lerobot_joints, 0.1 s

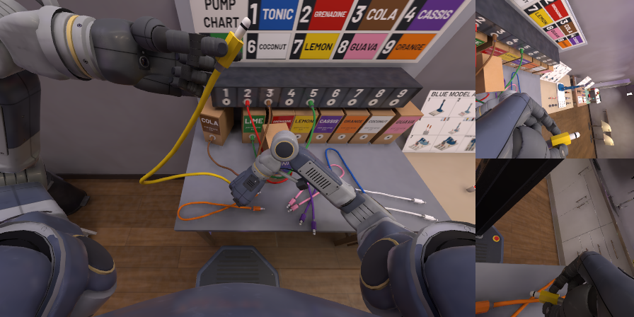R joints 38 43 -76 110 81 -93 -81, 309 -13 924, 19 21 -96, -77 64 -2, 4, tips 15 33 125, 15 60 126, 7 44 65, -10 41 58, -21 41 52. L joints 52 83 -38 117 127 -61 108, 298 15 1367, -46 -88 13, -74 47 48, 6, tips 17 -32 124, 16 -59 125, 7 -46 62, -10 -43 56, -22 -42 51. Torso joints 595. Base. Head 0 55. Camera 106 1 1445, 57 0 -82, 0 -100 0
{"right_j1.pos": 37.8, "right_j2.pos": 43.5, "right_j3.pos": -75.8, "right_j4.pos": 110.3, "right_j5.pos": 81.1, "right_j6.pos": -93.1, "right_j7.pos": -80.8, "right_grip.pos": 4, "right_thumb_x.pos": 14.9, "right_thumb_y.pos": 33.3, "right_thumb_z.pos": 124.6, "right_index_x.pos": 15.5, "right_index_y.pos": 60.3, "right_index_z.pos": 125.5, "right_middle_x.pos": 6.8, "right_middle_y.pos": 44.0, "right_middle_z.pos": 64.8, "right_ring_x.pos": -9.7, "right_ring_y.pos": 40.6, "right_ring_z.pos": 57.6, "right_little_x.pos": -21.3, "right_little_y.pos": 40.6, "right_little_z.pos": 52.0, "left_j1.pos": 51.5, "left_j2.pos": 82.8, "left_j3.pos": -37.9, "left_j4.pos": 117.2, "left_j5.pos": 127.0, "left_j6.pos": -60.8, "left_j7.pos": 108.2, "left_grip.pos": 6, "left_thumb_x.pos": 16.6, "left_thumb_y.pos": -31.9, "left_thumb_z.pos": 123.7, "left_index_x.pos": 15.7, "left_index_y.pos": -59.2, "left_index_z.pos": 125.1, "left_middle_x.pos": 6.7, "left_middle_y.pos": -45.7, "left_middle_z.pos": 61.9, "left_ring_x.pos": -10.0, "left_ring_y.pos": -43.4, "left_ring_z.pos": 55.7, "left_little_x.pos": -22.2, "left_little_y.pos": -41.9, "left_little_z.pos": 50.9, "t1.pos": 595.2, "forward.pos": 0.0, "left.pos": 0.0, "turn_left.pos": 0.0, "pan.pos": 0.0, "tilt.pos": 55.0}

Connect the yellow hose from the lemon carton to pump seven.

{"right_j1.pos": 29.5, "right_j2.pos": 50.5, "right_j3.pos": -70.6, "right_j4.pos": 102.7, "right_j5.pos": 87.2, "right_j6.pos": -98.0, "right_j7.pos": -65.8, "right_grip.pos": 0, "right_thumb_x.pos": 16.9, "right_thumb_y.pos": 53.2, "right_thumb_z.pos": 117.8, "right_index_x.pos": 18.3, "right_index_y.pos": 41.6, "right_index_z.pos": 118.7, "right_middle_x.pos": 6.7, "right_middle_y.pos": 43.9, "right_middle_z.pos": 63.1, "right_ring_x.pos": -9.7, "right_ring_y.pos": 41.0, "right_ring_z.pos": 56.3, "right_little_x.pos": -21.1, "right_little_y.pos": 41.0, "right_little_z.pos": 51.3, "left_j1.pos": 59.4, "left_j2.pos": 84.1, "left_j3.pos": -40.6, "left_j4.pos": 122.7, "left_j5.pos": 122.4, "left_j6.pos": -63.5, "left_j7.pos": 111.1, "left_grip.pos": 0, "left_thumb_x.pos": 18.1, "left_thumb_y.pos": -53.4, "left_thumb_z.pos": 115.7, "left_index_x.pos": 20.2, "left_index_y.pos": -36.7, "left_index_z.pos": 115.1, "left_middle_x.pos": 6.6, "left_middle_y.pos": -45.2, "left_middle_z.pos": 62.2, "left_ring_x.pos": -10.3, "left_ring_y.pos": -42.7, "left_ring_z.pos": 55.8, "left_little_x.pos": -21.5, "left_little_y.pos": -41.9, "left_little_z.pos": 50.4, "t1.pos": 595.5, "forward.pos": -0.1, "left.pos": 0.0, "turn_left.pos": 0.0, "pan.pos": 0.1, "tilt.pos": 54.9}
